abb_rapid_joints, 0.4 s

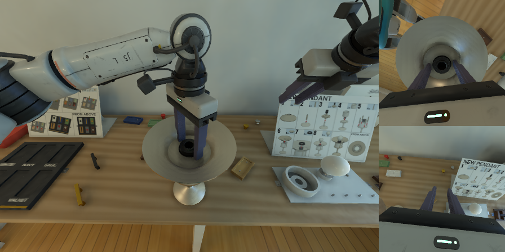R joints 118 63 -91 111 -98 86 53, 533 -311 343, 57 -5 -82, -10 -100 0, 36. L joints 101 12 -80 90 -79 102 -155, 422 0 255, 0 0 -100, 82 58 0, 72. Torso joints 401. Base. Head 0 39. Camera 156 0 541, 78 0 -63, 0 -100 0
T_ROB_R: MoveAbsJ [117.8,62.5,-91.2,110.6,-97.6,86.5,53.3], vmax, fine, tool0;
T_ROB_R: g_MoveTo 36.1;
T_ROB_L: MoveAbsJ [101.0,11.7,-80.1,89.5,-79.2,102.0,-155.0], vmax, fine, tool0;
T_ROB_L: g_MoveTo 71.8;
Set_torso [400.9];
Set_base [0.0,0.0,0.0];
Set_head [0.0,39.0];

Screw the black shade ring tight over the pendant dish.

T_ROB_L: MoveAbsJ [103.3,12.0,-82.9,89.5,-76.9,99.8,-121.8], vmax, fine, tool0;
Set_base [0.1,0.1,0.0];
